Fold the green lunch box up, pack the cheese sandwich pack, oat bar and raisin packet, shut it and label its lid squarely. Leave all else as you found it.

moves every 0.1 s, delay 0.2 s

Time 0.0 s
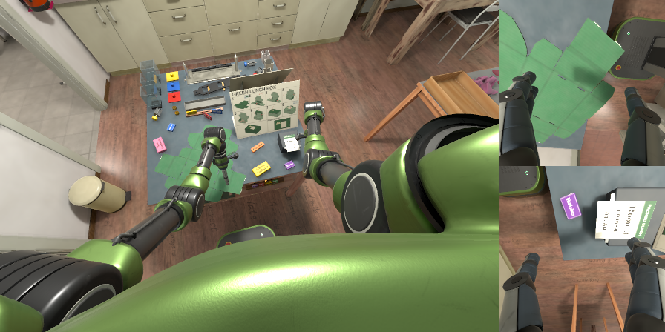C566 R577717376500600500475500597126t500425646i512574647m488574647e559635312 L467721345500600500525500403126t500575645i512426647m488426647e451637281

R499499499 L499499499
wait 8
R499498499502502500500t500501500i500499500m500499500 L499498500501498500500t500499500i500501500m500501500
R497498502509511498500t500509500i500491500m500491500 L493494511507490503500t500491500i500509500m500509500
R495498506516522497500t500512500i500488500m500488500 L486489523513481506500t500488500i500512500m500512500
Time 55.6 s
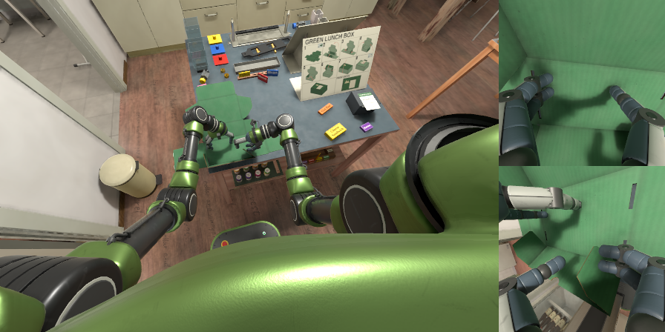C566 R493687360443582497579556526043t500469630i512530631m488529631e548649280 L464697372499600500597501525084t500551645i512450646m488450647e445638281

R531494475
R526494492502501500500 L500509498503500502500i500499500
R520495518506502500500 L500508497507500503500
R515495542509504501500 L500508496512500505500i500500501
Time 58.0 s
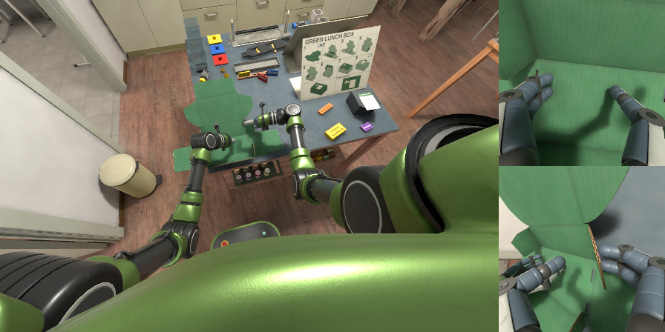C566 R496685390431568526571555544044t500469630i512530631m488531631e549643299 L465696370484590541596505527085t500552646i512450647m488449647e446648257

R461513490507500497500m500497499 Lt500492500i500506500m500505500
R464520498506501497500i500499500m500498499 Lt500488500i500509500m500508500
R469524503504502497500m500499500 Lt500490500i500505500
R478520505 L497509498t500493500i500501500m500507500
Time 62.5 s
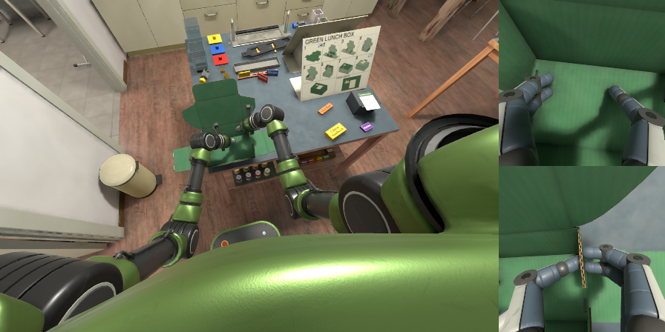C566 R497689387485587547597503526000t500494627i512508630m488509630e544648283 L465696370485590542596504526084t500551646i512451647m488449646e446648256

R503506488520504501500 L499490498t500497500i500504500m500503501
R502505493510503499500 L499475496t500487500i500511500m500510501
R501506496504503499500 L501458492t500475497i500520498m500519499
R500506497502502499500 L500452486500506499500t500465492i500528496m500527497
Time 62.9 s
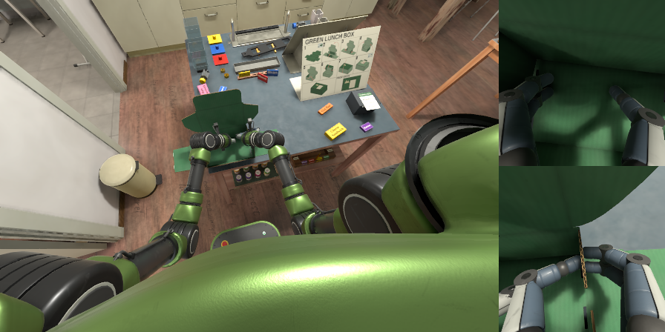C566 R498690383486567573598498521000t500494627i512508630m488508630e549651264 L465696370484590541596505526083t500550646i512451647m488450646e446648256

L496456480499516495500t500503495i500499494m500501495
L492463476498525491500t500506486i500499485m500501485
Rt500514490 L489467474498531488500t500508488i500496487m500499486
L489473474498527484500t500500499i500498500m500499500
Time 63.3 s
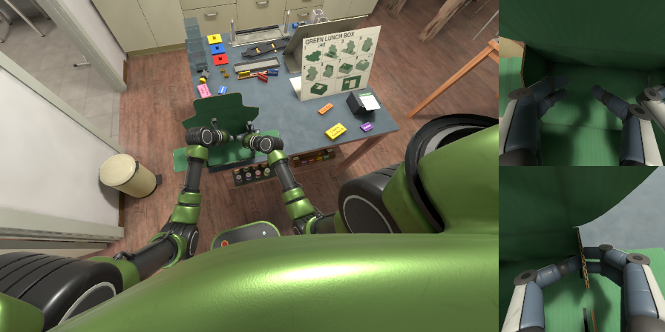C566 R498690382488564576598496519000t500495627i512508630m488508630e550651262 L465684366487590541598504522033t500523641i512474643m488471644e446648255

L489478474499519480500t500486493i500508497m500508497
L491485477498510479500t500499498i500501498m500500498
Lt500492493i500507494m500508494
L497495492t500507500i500497498m500497498
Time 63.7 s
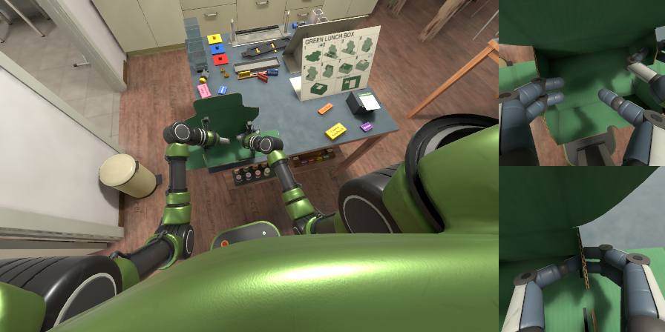C566 R498690382489563577598495518000t500495627i512508629m488508630e550651262 L462675359512591540599490493042t500529633i512470635m488470636e442648254

hold
hold
hold
R500500500500500500500 Li500499500
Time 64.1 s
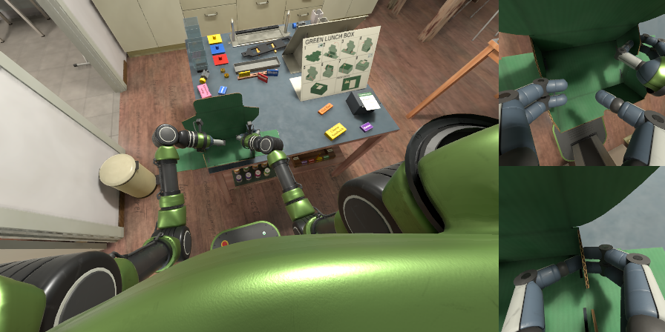C566 R498690382489563577598495518000t500495627i512508629m488508630e550651262 L461672355525589538597477490039t500528629i512472630m488472631e441649253

hold
hold
R500500499
hold
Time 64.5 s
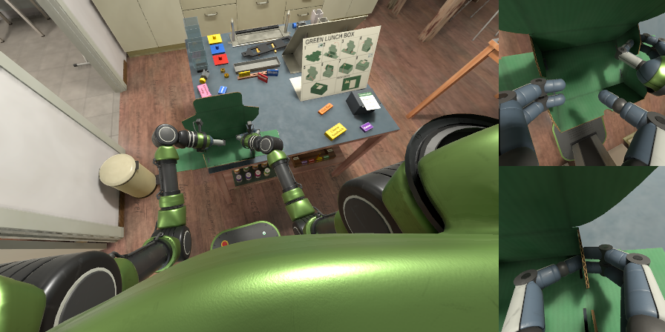C566 R498690382489563577598495518000t500495627i512508630m488508630e550651261 L461672355525589538597477490043t500531630i512471630m488470631e441649253

Rt500514491i500485490m500484489
R501503498 L499499494499498493500
R501507497499500500500 L496498487498495484500
R502508496 L494497480497492475500
L492497476497491470500
